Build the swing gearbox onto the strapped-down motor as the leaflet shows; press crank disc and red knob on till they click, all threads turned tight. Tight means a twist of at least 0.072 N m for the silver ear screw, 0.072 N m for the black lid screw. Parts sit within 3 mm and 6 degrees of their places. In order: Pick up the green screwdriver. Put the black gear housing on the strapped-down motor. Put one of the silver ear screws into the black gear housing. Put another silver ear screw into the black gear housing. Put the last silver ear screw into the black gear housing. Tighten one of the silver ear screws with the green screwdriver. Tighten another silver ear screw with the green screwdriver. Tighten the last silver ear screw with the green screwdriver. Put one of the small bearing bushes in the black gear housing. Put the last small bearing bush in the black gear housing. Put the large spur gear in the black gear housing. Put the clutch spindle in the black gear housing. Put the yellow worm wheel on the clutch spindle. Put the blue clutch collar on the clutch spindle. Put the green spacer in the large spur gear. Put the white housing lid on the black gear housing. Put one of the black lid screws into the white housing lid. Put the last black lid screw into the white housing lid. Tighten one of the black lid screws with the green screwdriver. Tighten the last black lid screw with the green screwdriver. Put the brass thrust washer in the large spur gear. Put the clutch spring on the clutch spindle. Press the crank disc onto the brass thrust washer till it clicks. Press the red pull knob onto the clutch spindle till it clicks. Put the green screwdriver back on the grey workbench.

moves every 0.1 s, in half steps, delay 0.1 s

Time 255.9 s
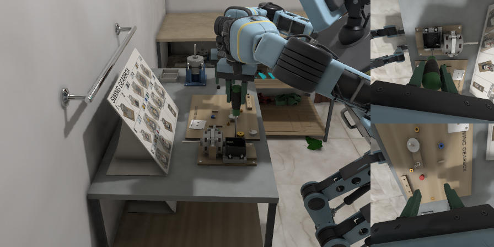C531 R536654578500600500400500509052e586606637 L537636506500600500407500536033e560578432

L500504500500592500500e490520497
L500504500500612500500
L500504500500616500500
L497504500500618500500e489526498
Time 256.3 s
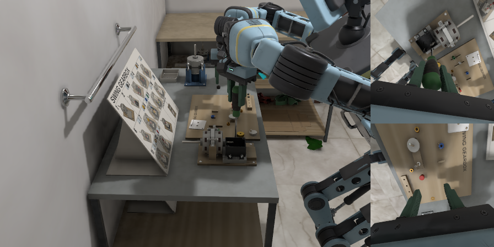C531 R536654578500600500400500509052e586606637 L537637506500600500439500579033e558581432

L497504500502618499500
L499504498500616500500
L500504500500616500500e493520497
L499504498500618500500
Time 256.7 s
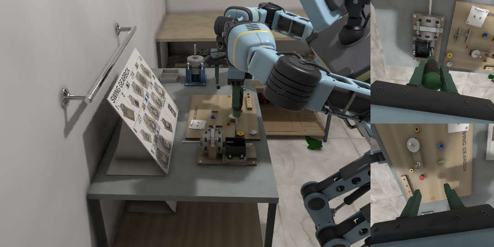C531 R536654578500600500400500509052e586606637 L537637506500600500521500598033e555587431

L499504498500616500500
L499504498500618500500e493522500
L497504500500618500500
L498504501500618500500e493518505
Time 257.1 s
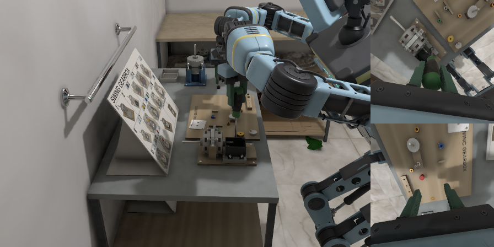C531 R536654578500600500400500509052e586607637 L537637506500600500593500537033e554592431

L500504500500618500500
L499504498501618502500
L499506498500618500500e496518498
L497506500500616500500
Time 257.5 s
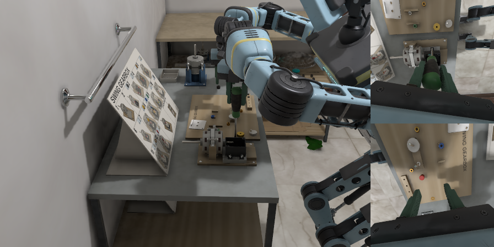C531 R536654578500600500400500509052e586606637 L537637506500600500593500463033e553596431

L498506501500616500500
L497506500500618500500e497514500
L497506500500618500500
L497506500500616500500
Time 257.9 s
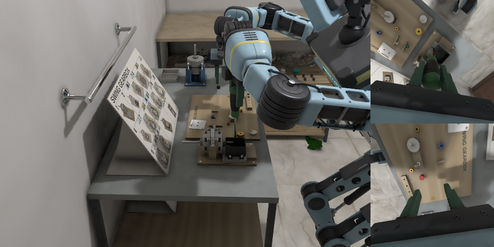C531 R536654578500600500400500509052e586606637 L537637506500600500522500402033e552599432

L497504500500610500500e498514501
L499498498500570500500
L500492500501518502500e505478497
L500490500500456503500e510460493
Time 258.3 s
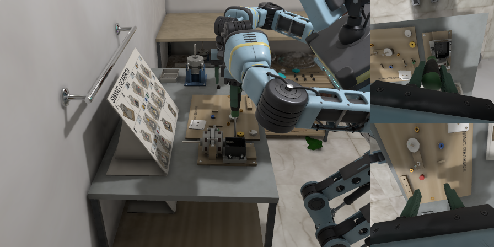C531 R536654578500600500400500509052e586606637 L537637506500600500461500408033e551601433

L500492500500410503500e508468497
L500498500500390500500e507478495
L500500500500384500500
L500500500500384500500
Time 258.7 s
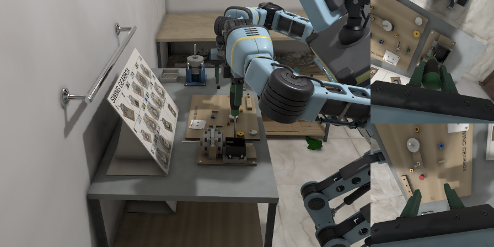C531 R536654578500600500400500509052e586606637 L537636506500600500525500403033e553595432

L500498500500384500500e506480498
L500498500498386501500
L500498500498386501500
L501500502501384502500e507478500
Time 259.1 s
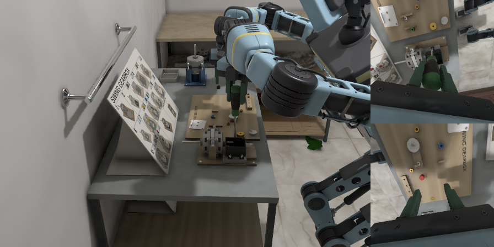C531 R536654578500600500400500509052e586606637 L537635506500600499590500456033e554591431

L500500500501384502500
L502500499500390500500
L500500500500392500500
L500498500498390501500
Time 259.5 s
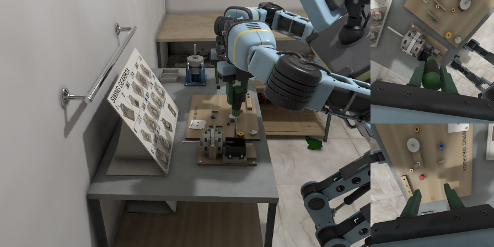C531 R536654578500600500400500509052e586606637 L537636506500600500592500539033e556587431

L500498500498388501500
L501500502500386500500e511474502
L500500500501386502500
L500498500501384502500
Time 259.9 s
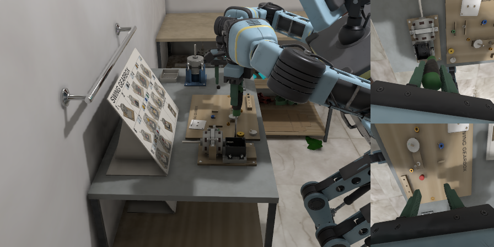C531 R536654578500600500400500509052e586606637 L537636506500600500532500595033e557583432

L500498500500384500500e512472504
L500500500500386500500
L498500501498386501500e515472507
L500500500500384500500
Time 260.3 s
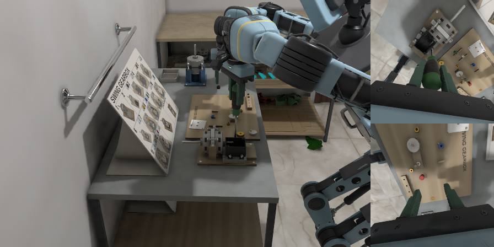C531 R536654578500600500400500509052e586606637 L537636506500600500450500586033e560577432

L500498500501386502500e519466509
L499498498500422503500
L500498500498470501500
L500500500500494500500
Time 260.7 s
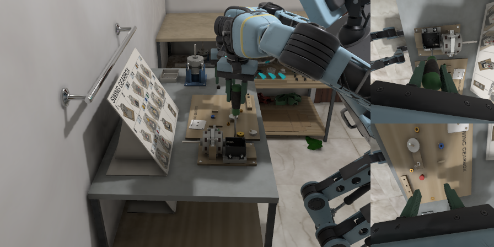C531 R536654578500600500400500509052e586606637 L537635506499600500407499537033e563571434

hold
hold
L500506500500500497500
L500514500500502497500e488520496
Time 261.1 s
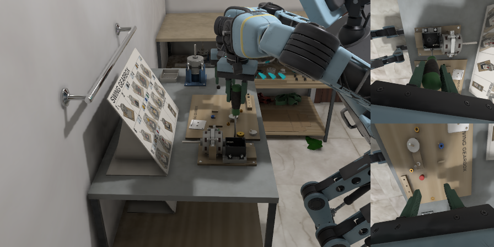C531 R536654578500600500400500509052e586606637 L537635506499600500407499536033e563571434

L500512500500536500500e480536489
L500506500502584499500e480538489
L500504500502610499500
L500504500502614499500
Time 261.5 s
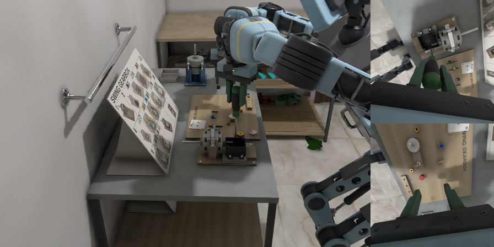C531 R536654578500600500400500509052e586606637 L537637506500600500428500569033e560577433

L500504500502618499500e487530495
L500506500502618499500
L500506500502616499500
L500506500502618499500e490526497
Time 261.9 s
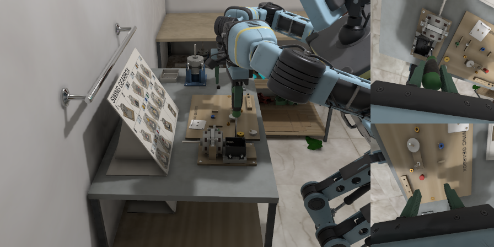C531 R536654578500600500400500509052e586606637 L537637506500600500495500600033e557583431

L500506500502618499500
L500506500502616499500e492524496
L500506500502614499500e496512498
L500506500502610499500
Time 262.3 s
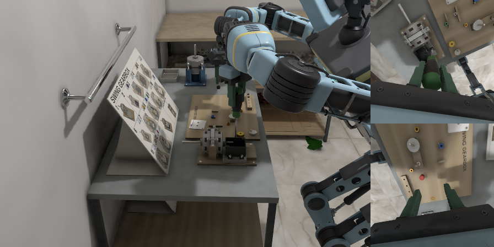C531 R536654578500600500400500509052e586606637 L537637506501600500579500561033e555588431

L500506500502610499500e494516499
L500506500502614499500
L500506500502616499500
L500506500502618499500e494520499
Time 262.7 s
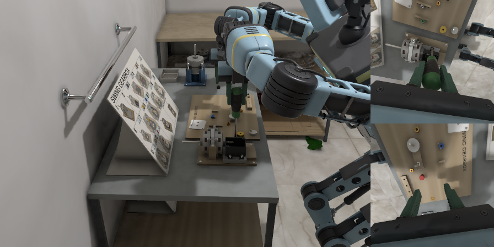C531 R536654578500600500400500509052e586606637 L537637506501600500600499494033e554591431

L500506500502618499500
L500506500502618499500
L500506500502618499500e496518501
L500506500502618499500
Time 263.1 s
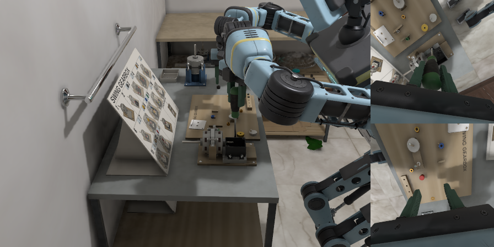C531 R536654578500600500400500509052e586606637 L537637506500600500560500420033e553596431

L500506500502618499500
L500506500502618499500e495518503
L498502501500588500500
L501494502500540500500e498508504
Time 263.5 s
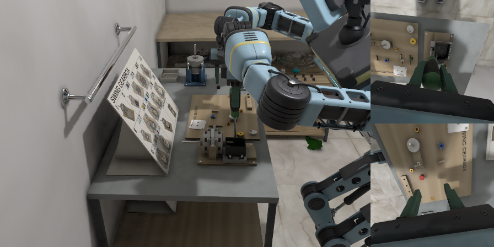C531 R536654578500600500400500509052e586606637 L537637506500600500469500405033e552599432

L500490500500480500500
L500492500500426500500
L500496500498394501500
L500500500498386501500
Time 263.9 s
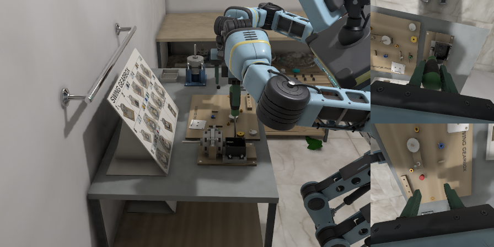C531 R536654578500600500400500509052e586607637 L537636506500600500496500400033e552600432

L500500500498384501500e505482494
L500500500500384500500
L500498500498384501500
L501500502498384501500e506478498
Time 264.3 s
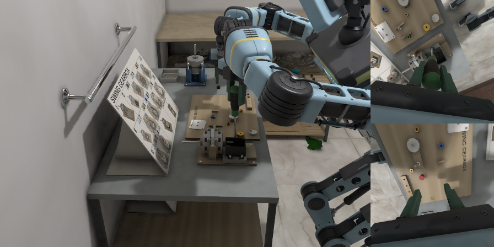C531 R536654578500600500400500509052e586607637 L537636506500600500574500432033e553597432

L501500502498386501500
L500498500500384500500
L500500500500384500500e507482495
L500500500500384500500
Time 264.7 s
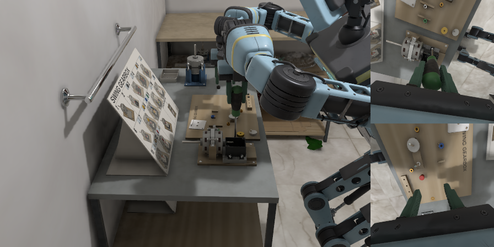C531 R536654578500600500400500509052e586606637 L537636506500600500599500512033e554593431

L500500500498384501500e509474499
L500498500498382501500
L501498502498384501500
L501500502500386500500e510476500
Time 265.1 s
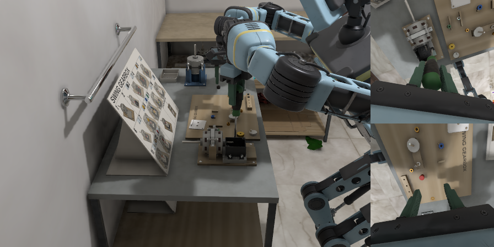C531 R536654578500600500400500509052e586606637 L537636506500600500563500577033e555588431

L500500500500386500500
L500498500500384500500e511472502
L499498498500382500500
L499498498498386501500e512472504
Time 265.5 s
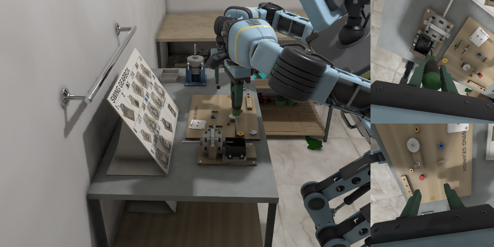C531 R536654578500600500400500509052e586606637 L537636506500600500472500596033e557582432

L500500500498384501500
L498498501498384501500e515470507
L500500500500414500500
L500500500500462500500
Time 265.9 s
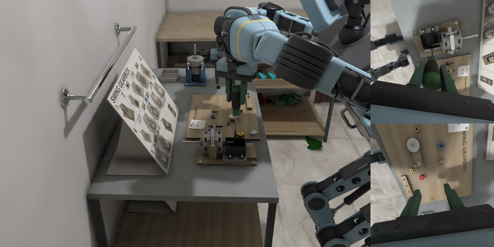C531 R536654578500600500400500509052e586606637 L537636506500600500414500550033e560576433

hold
hold
L500506500
L502512499500508500500
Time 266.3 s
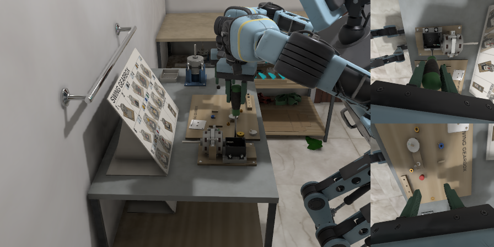C531 R536654578500600500400500509052e586606637 L537636506500600500406500535033e561575433

L502512499500548500500
L500506500500592500500e490520497
L500506500500612500500
L500506500500616500500
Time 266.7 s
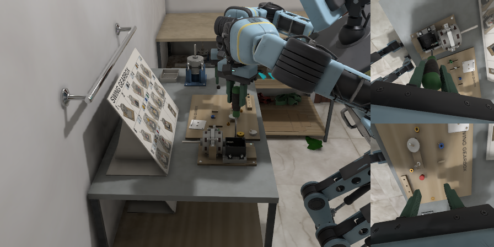C531 R536654578500600500400500509052e586606637 L537637506500600500431500572033e559578432

L500506500502618499500e488528494
L499506498502618499500
L499506498502618499500
L500506500500618500500e489528498
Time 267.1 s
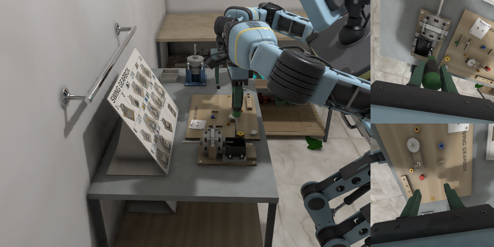C531 R536654578500600500400500509052e586606637 L537637506500600500510500600033e557584431

L500506500500618500500
L500506500500618500500e492524499
L499506498502618499500
L497506500502618499500e493522497
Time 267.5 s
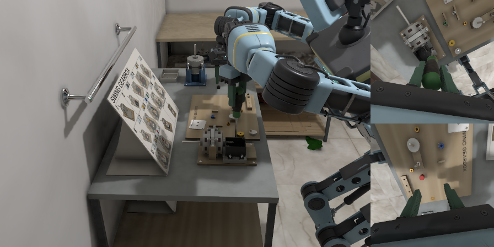C531 R536654578500600500400500509052e586606637 L538637506500600500583500556033e555589431

L497506500502616499500
L500506500500618500500
L500506500500618500500e494522499
L500506500500616500500
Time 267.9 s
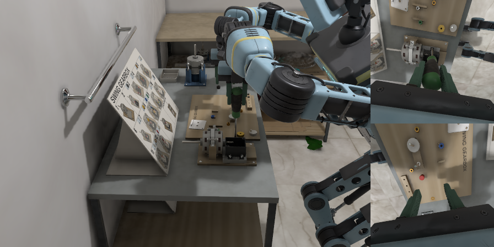C531 R536654578500600500400500509052e586606637 L537637506500600500596500473033e553594431

L498506501502616499500e496518501
L497506500502618499500
L500506500502618499500e496518501
L500506500500618500500
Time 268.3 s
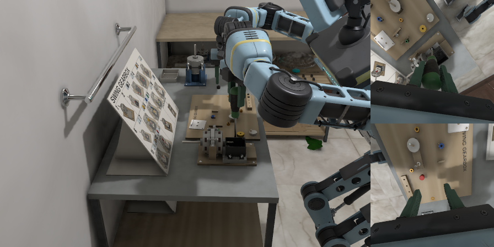C531 R536654578500600500400500509052e586607637 L537637506500600500542500409033e552597432

L500506500500618500500
L497506500502610499500e497516500
L497498500502568499500
L500492500500518500500e507474495
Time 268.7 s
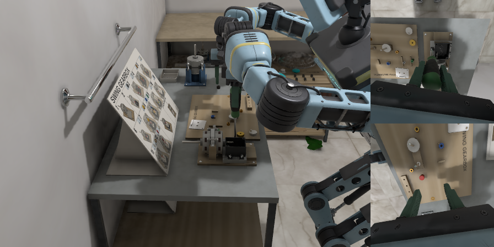C531 R536654578500600500400500509052e586606637 L537637506500600500470500405033e552601432

L500490500500458500500e509460496
L502494499500410500500e508470494
L500500500498388501500
L500500500498384501500e506480498
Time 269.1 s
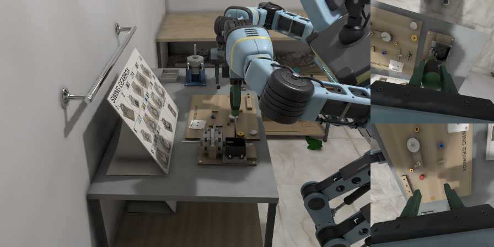C531 R536654578500600500400500509052e586606637 L537636506500600500493500400033e553595431

L500498500498384501500
L502498499501386502500
L500500500501386502500e508478497
L500500500500384500500
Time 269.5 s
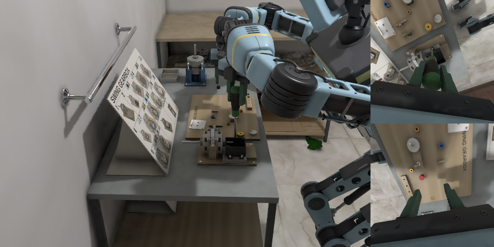C531 R536654578500600500400500509052e586606637 L537636506500600500572500430033e554592431

L501498502500388500500
L501500502498394501500
L500500500498392501500
L500498500500388500500
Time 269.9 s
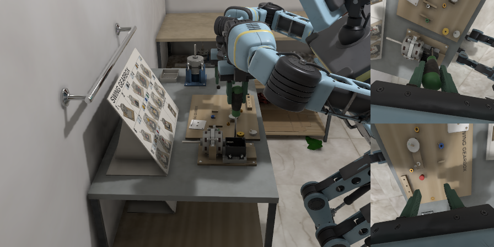C531 R536654578500600500400500509052e586606637 L537636506499600500600501507033e555588431

L500498500500384500500e508478501
L500500500500384500500
L500500500500384500500e512470504
L498500501500384500500
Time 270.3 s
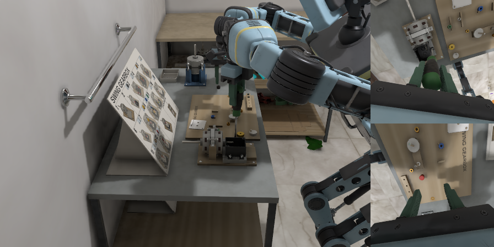C531 R536654578500600500400500509052e586606637 L537636506500600500552500586033e557584431

L498498501498386501500
L500498500498386501500e515470504
L500498500501384502500
L500498500501382502500e517468507
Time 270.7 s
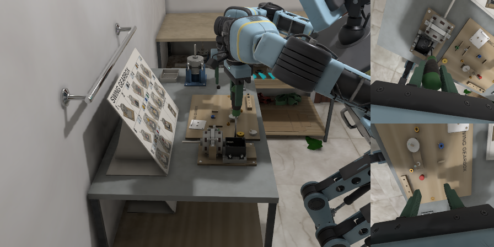C531 R536654578500600500400500509052e586606637 L537636506500600500469500595033e560577433

L500500500500384500500
L500500500498388501500e518468512
L500500500498424501500
L500498500500470500500
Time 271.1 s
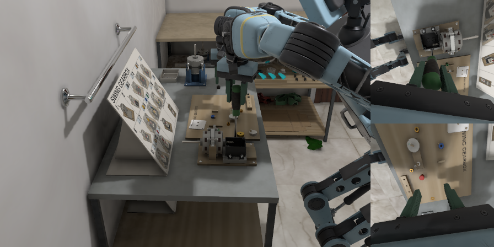C531 R536654578500600500400500509052e586606637 L537636506500600500409500541033e563571434

hold
L499500498500500500500
hold
L502506499500498500500
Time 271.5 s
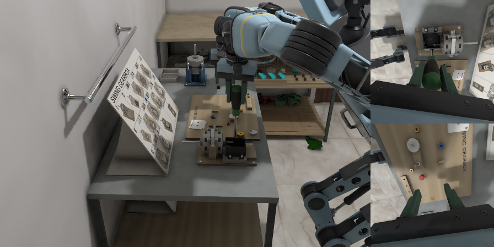C531 R536654578500600500400500509052e586606637 L537636506500600500407500536033e564570435

L502512499500502500500e489516495
L500512500500538500500e471550486
L500506500500584500500e469560483
L499506498500610497500
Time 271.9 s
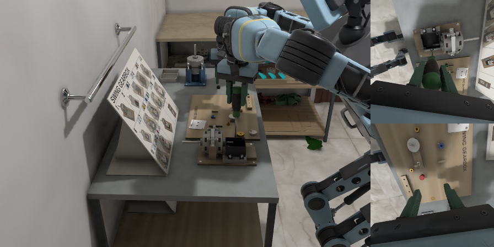C531 R536654578500600500400500509052e586606637 L537637506499600500411500545033e561574433

L499506498500616497500
L500506500502618499500e488528496
L500506500502616499500
L500506500500616500500
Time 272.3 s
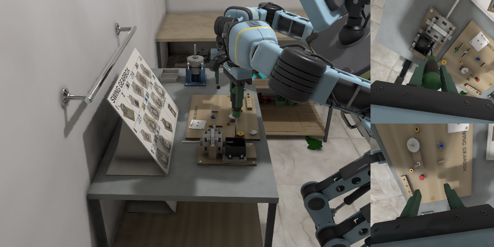C531 R536654578500600500400500509052e586606637 L537637506500600500485500599033e557583431

L500506500500616500500e488528501
L499506498502614499500
L499506498502610499500e494516499
L500506500500610500500e498504501
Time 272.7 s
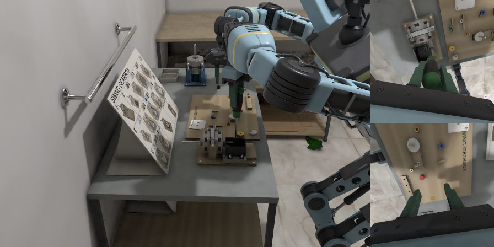C531 R536654578500600500400500509052e586606637 L537637506500600500564500577033e555589431

L500506500500614500500
L500506500500616500500e493522500
L499506498500616500500
L499506498500618500500e494518502
